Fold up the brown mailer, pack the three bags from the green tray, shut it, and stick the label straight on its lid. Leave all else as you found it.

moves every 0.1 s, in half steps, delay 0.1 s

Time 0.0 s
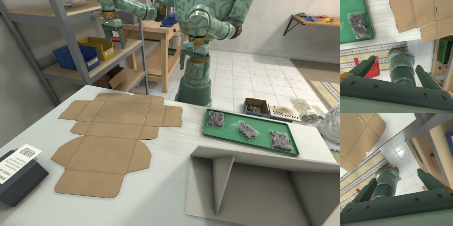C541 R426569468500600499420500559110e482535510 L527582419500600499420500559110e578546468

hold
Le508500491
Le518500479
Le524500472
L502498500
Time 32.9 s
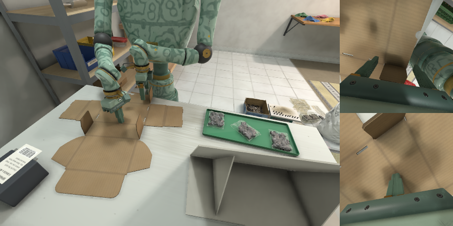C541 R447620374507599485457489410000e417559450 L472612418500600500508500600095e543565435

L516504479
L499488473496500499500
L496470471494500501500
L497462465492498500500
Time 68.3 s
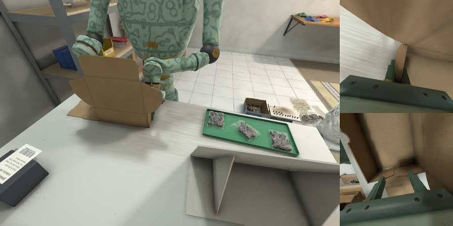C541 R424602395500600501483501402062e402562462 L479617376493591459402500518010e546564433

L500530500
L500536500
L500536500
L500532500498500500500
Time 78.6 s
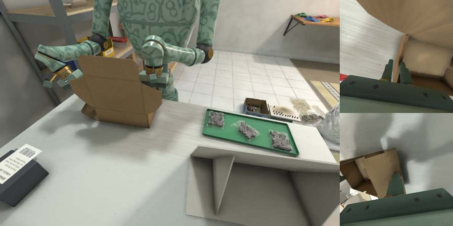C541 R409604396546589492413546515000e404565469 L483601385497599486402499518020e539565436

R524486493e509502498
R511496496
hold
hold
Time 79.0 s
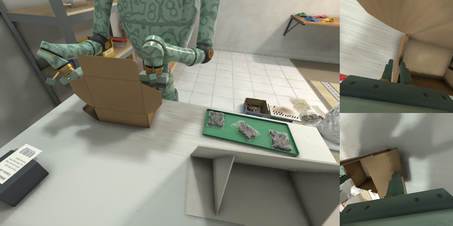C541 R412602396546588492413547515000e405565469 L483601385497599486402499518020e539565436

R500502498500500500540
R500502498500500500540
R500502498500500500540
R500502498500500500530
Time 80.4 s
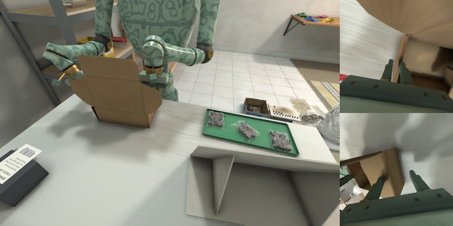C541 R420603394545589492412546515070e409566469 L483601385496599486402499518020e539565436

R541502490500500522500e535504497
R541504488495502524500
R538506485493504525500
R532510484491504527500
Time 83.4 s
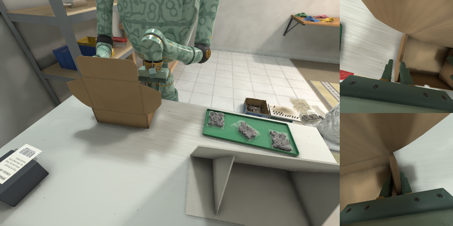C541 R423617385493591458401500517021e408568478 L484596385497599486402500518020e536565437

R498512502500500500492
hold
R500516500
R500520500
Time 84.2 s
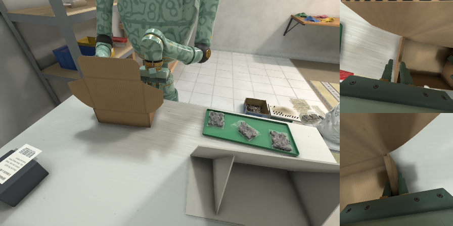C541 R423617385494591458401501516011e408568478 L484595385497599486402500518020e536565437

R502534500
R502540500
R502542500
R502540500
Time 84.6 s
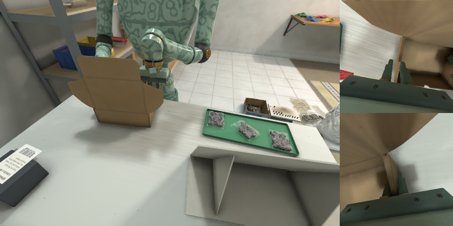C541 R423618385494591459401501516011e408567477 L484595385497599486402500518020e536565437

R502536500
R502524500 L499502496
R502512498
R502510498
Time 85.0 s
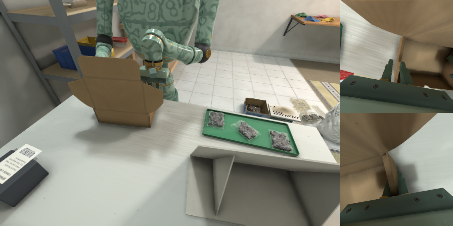C541 R423618385494592460401501516010e408568477 L484596385498599486402500518020e536565437

hold
hold
R502510498
R502510498495502503516
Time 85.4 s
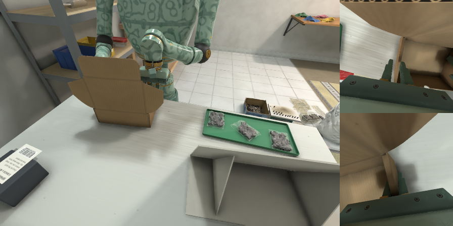C541 R423618385494592460401501516010e408568477 L484596385497599486402500518020e536565437

hold
hold
hold
R502508500
R502494500
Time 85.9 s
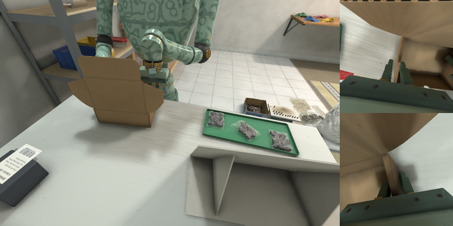C541 R423618385494591460401501516026e408568477 L484596385497599486402500518020e536565437

R502480500
R500480498
hold
hold
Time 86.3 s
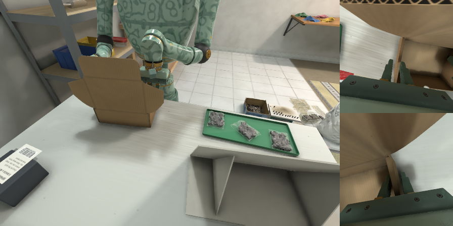C541 R424615385493591459401500517026e409568478 L484596385498599486402500518020e536565437

hold
hold
R500500502
R499500504
R499498504
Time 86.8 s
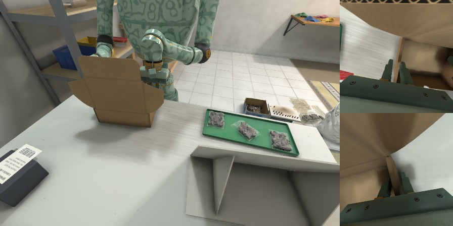C541 R423615385493591459401500517026e409568478 L484596385497599486402500518020e536565437

R499498504
hold
hold
hold
R500476508507496497500e495498495 L535496499481496502540
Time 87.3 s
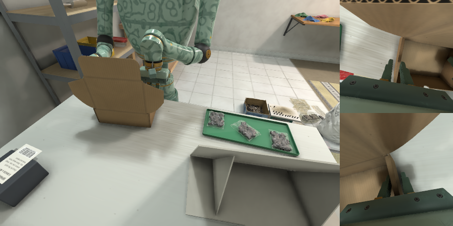C541 R423615385493591459401500517026e409568479 L484596385498599486402500518020e536565437

R503450515513492496500e498498489 L574494496465492503540
R504436519517490497500 L605494495467498504540e638496524
R506436520517488497500 L618498489477506502512e644478517
R503438517517488495500 L621506487492510498500e632466512
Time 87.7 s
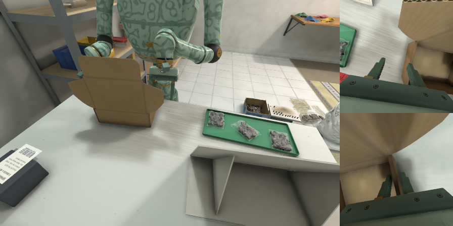C541 R424605389497594467401501511026e410568476 L500594384496594467401501516071e562564442

R498440518517486495500 L620512489505508497500
R483458515509468494500 L620516491511508498500
R465476509500448490500 L620520491513506496500
R455486509495438487500 L618522491513506496500
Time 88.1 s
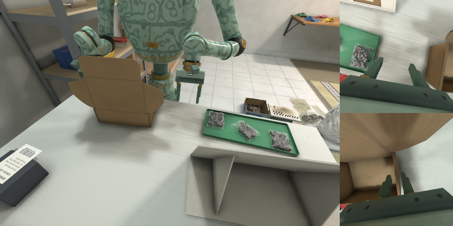C541 R422595392506597475400504493026e407567474 L526597382495595469403502523071e585554444

R453488509493436486500 L616522491513506496500
R455488511491436486500 L618520493515508497500
R459488510492442488500e450480504 L609518493513506496500
R472492507495464493500 L570512496509504498500
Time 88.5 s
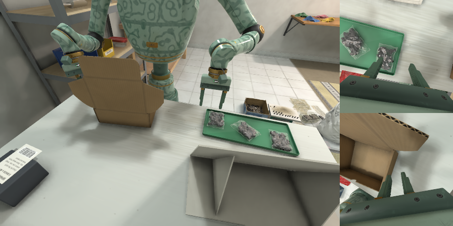C541 R412592394527593477415512448026e393563476 L550602380496598479404502528071e600542447

R489498502498486498500 L525504499
L502500500
R500500500500500500500
hold
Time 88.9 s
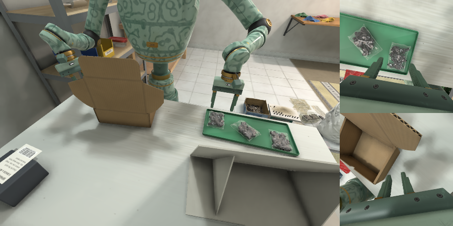C541 R410592394532593479422513439026e392562475 L556603379497598482404502529071e601541447

hold
hold
L500500502
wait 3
L500524500506500499500
L500548500511500498500
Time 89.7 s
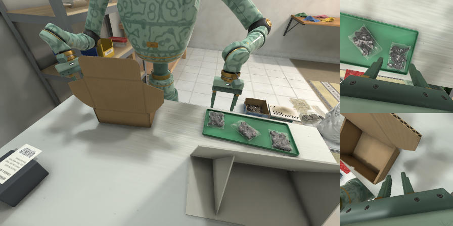C541 R410592394532593479422513439026e392562475 L556603379497598482404502529071e600542446

L498554498513500498500
L498548498511500498500
L500542500508500500500
L500536502506500499500
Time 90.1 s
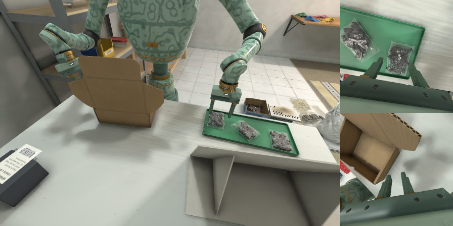C541 R410592394531593479422513439026e392562475 L556615379498600491404501529071e595547444

L500522502
hold
L502502500500500500500
L502500500
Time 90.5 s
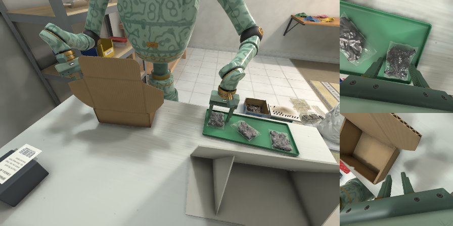C541 R410592394532593479422513439026e392562475 L556618379498600493404500529071e593548443

L500500500500500500460
L500500500500500500460
L500502500500500500490
L500500500500500500490
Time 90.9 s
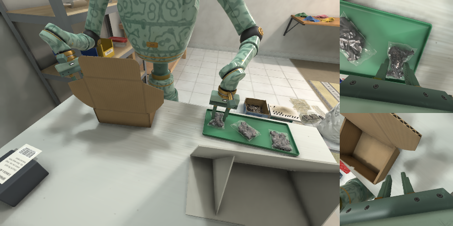C541 R410592394532593479422513439026e392562475 L556619379498600493404500529043e593548443

L500498502500500500490
L500496500500500500490
L500496500500500500490
L500494500500500500490
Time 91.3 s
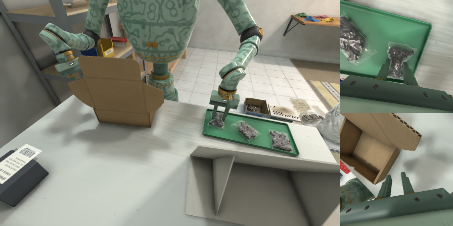C541 R410592394532593479422513439026e392562475 L556618379498600493404500529018e593548443

L500490502500500500491
L500470500494500501492e512492511
L498446500487500502495
L483434503481498502500
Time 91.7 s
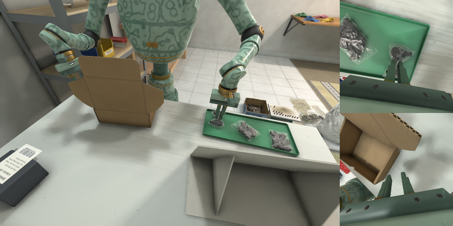C541 R410592394532593479422513439026e392562475 L556614379497599490404500529003e596546445

L462434505479496502500
L436438505477496504500
R500500500 L417438508475494503500
L406438510473494505500
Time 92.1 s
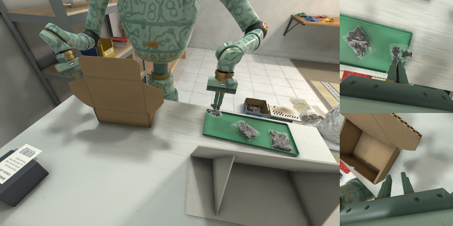C541 R410592394531593479422513439026e392562475 L546600380496597474404503527004e596546447

L409442508473494505500e450546504
L440462504483496503500
L477484502494498501500
hold
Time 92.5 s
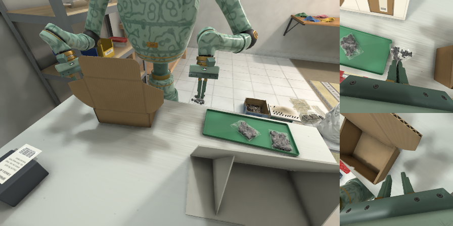C541 R410592394532593479422513439026e392562475 L531590381495591460403505522004e589552448

hold
hold
hold
hold
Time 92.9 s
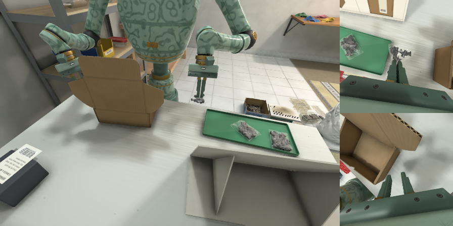C541 R410592394532593479422513439026e392562475 L531590381495591460403505522004e589552448

hold
hold
hold
hold
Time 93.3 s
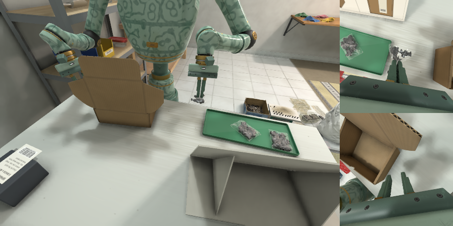C541 R410592394532593479422513439026e392562475 L531590381495591460403505522004e589552448

hold
hold
hold
L456494504
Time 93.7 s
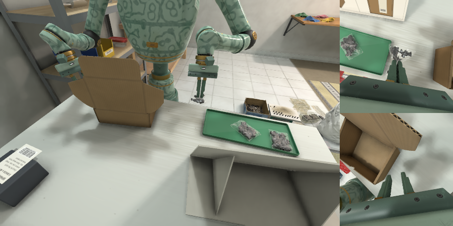C541 R410592394532593479422513439026e392562475 L531590381495591460403505522004e589552448

L413486509500498502500
L390482511500496502500
L392482509500494502500
L394484509500496502500
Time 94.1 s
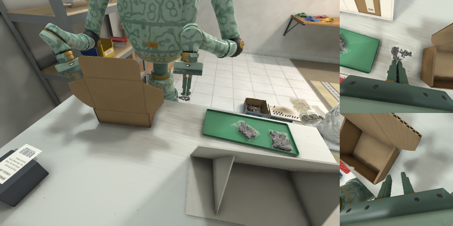C541 R410592394531593479422513439026e392562475 L511587383495591460402503519004e570562443

L396486510501496504500
L392490511502498509500
L392494511504498513500e417508487
L394498511503498515500e427502485
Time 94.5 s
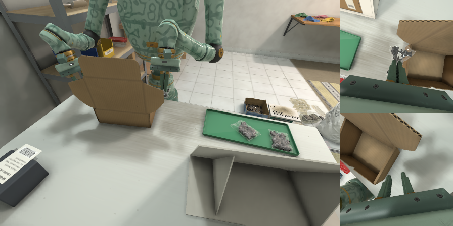C541 R410592394531593479422513439026e392562475 L488586385491592461401498517003e549567441

L394498509503498517500e429498486
L394498509503498515500e433494487
R500498500 L392498511503498515500e433488487
L394498511503496517500e435486487
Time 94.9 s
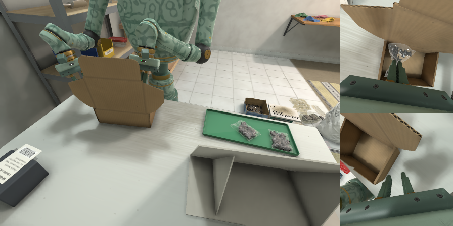C541 R410592394531593479422513439026e392562475 L465586387483591463402487515004e533565438

L394500511505496517500e440484486
L402506509505498517500
L413516507505500515500
L442538505510502510500
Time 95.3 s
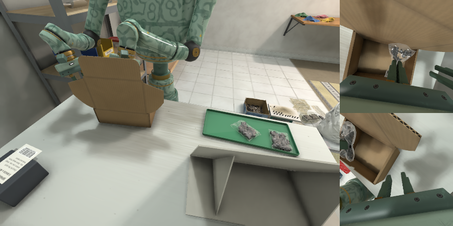C541 R410592394531593479422513439026e392562475 L444587389473590466404476512004e521562435

L469560504516504503500
L489578502518504500500
L500584500518504500500e505494485
L504580499516504499500e505494483
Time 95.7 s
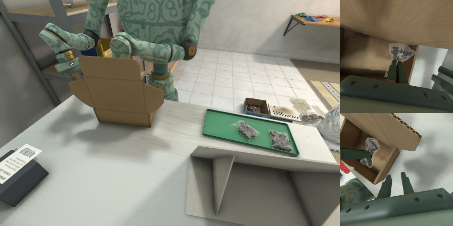C541 R410592394531593479422513439026e392562475 L439602389472594478404474512004e519560432

L506570499515504499500
L504558501512504500500
L502546500508502500500
L502526500504500501500
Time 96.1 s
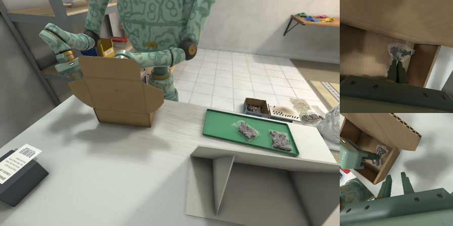C541 R410592394532593479422513439026e392562475 L440615389473595487404474512004e518559430

hold
hold
hold
hold
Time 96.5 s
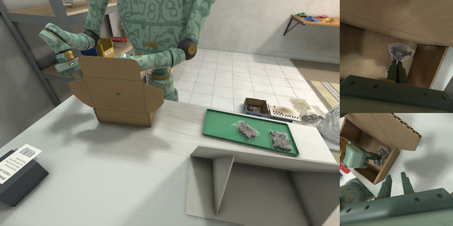C541 R410592394532593479422513439026e392562475 L440616389472595487404474512004e519559430

L502500500500500500540
L502500500500500500540
L500498500500500500540
L500498500500500500540
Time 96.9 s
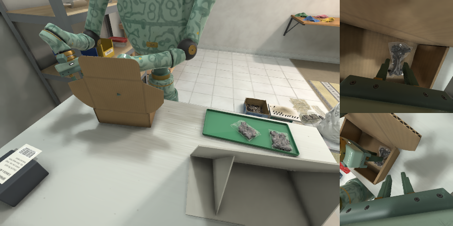C541 R410592394532593479422513439026e392562475 L440616389472595487404474512046e519559430

L500500500500500500532
hold
hold
L500494502
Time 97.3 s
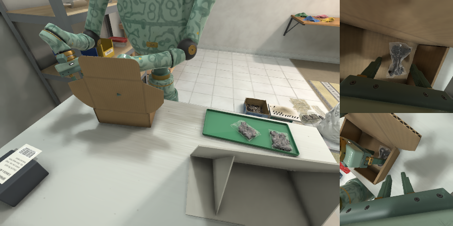C541 R410592394532593479422513439026e392562475 L440616389472595487404474512078e519559430

L500486502
L501460504494500491500
L507424505482498476500
L517406507476496469500e475492503
